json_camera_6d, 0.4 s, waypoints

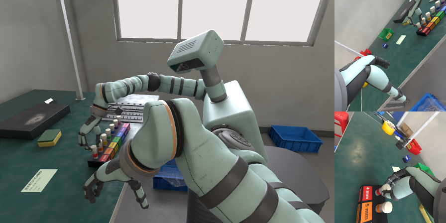R -273 128 668, 7 91 40, -72 32 -61, 13, tips 13 26 105, 21 53 106, 5 51 105. L -91 166 343, -1 90 44, 98 10 -17, 81, tips 13 10 103, 18 -89 104, 3 -90 105. Base. Camera 494, 1 -90 -44
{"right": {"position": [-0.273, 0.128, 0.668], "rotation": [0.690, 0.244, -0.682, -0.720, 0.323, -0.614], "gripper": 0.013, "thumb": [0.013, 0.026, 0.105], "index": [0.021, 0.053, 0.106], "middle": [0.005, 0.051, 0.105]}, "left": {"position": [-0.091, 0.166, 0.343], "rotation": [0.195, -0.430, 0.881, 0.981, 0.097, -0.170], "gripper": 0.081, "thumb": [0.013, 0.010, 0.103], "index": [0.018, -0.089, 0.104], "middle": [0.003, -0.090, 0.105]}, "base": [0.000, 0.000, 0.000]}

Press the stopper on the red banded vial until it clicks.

{"right": {"position": [-0.272, 0.132, 0.669], "rotation": [0.691, 0.248, -0.679, -0.720, 0.315, -0.618], "gripper": 0.000, "thumb": [0.012, 0.040, 0.100], "index": [0.020, 0.047, 0.104], "middle": [0.005, 0.043, 0.102]}, "left": {"position": [-0.091, 0.166, 0.343], "rotation": [0.195, -0.429, 0.882, 0.981, 0.098, -0.170], "gripper": 0.081, "thumb": [0.013, 0.010, 0.103], "index": [0.018, -0.089, 0.104], "middle": [0.003, -0.090, 0.105]}, "base": [0.000, 0.000, 0.000]}
